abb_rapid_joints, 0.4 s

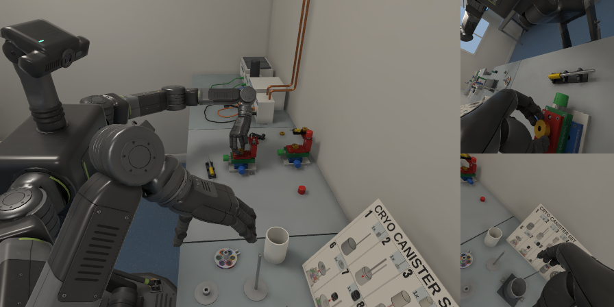R joints 92 67 -40 117 -90 105 -145, 382 -306 358, 0 0 -100, 98 20 0, 96, tips 15 -12 123, 21 106 124, 4 106 125, -13 107 122, -28 104 102. L joints 77 50 -70 56 117 -99 -123, 511 350 85, 20 -16 -97, 59 80 -1, 24, tips 16 -28 124, 24 -67 125, 6 -66 125, -10 -40 59, -21 -40 53. Torso joints 296. Base. Camera 382 -626 746, 7 82 -57, 100 -8 2
T_ROB_R: MoveAbsJ [92.0,67.3,-40.4,116.5,-90.2,104.5,-145.4], vmax, fine, tool0;
T_ROB_R: g_MoveTo 96.0;
T_ROB_R: Set_thumb [15.0,-12.0,123.1];
T_ROB_R: Set_index [21.1,105.7,124.2];
T_ROB_R: Set_middle [4.0,106.3,125.3];
T_ROB_R: Set_ring [-12.5,106.7,121.6];
T_ROB_R: Set_little [-28.1,104.4,102.2];
T_ROB_L: MoveAbsJ [77.3,49.8,-70.3,56.2,116.8,-99.4,-122.9], vmax, fine, tool0;
T_ROB_L: g_MoveTo 23.5;
T_ROB_L: Set_thumb [15.7,-28.0,123.9];
T_ROB_L: Set_index [23.8,-66.9,125.2];
T_ROB_L: Set_middle [6.1,-66.2,125.1];
T_ROB_L: Set_ring [-9.5,-39.9,58.7];
T_ROB_L: Set_little [-21.3,-40.0,53.2];
Set_torso [296.3];
Set_base [0.0,0.0,0.0];

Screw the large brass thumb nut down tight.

T_ROB_R: MoveAbsJ [92.2,67.3,-40.3,116.6,-90.1,104.7,-145.3], vmax, fine, tool0;
T_ROB_L: MoveAbsJ [81.9,40.6,-75.4,43.3,111.1,-113.3,-145.5], vmax, fine, tool0;
T_ROB_L: g_MoveTo 27.9;
T_ROB_L: Set_thumb [15.7,-26.9,123.9];
T_ROB_L: Set_index [23.7,-69.5,125.4];
T_ROB_L: Set_middle [6.0,-69.3,125.1];
T_ROB_L: Set_ring [-9.5,-39.9,60.4];
T_ROB_L: Set_little [-20.9,-39.7,54.1];
Set_base [0.1,0.0,0.0];
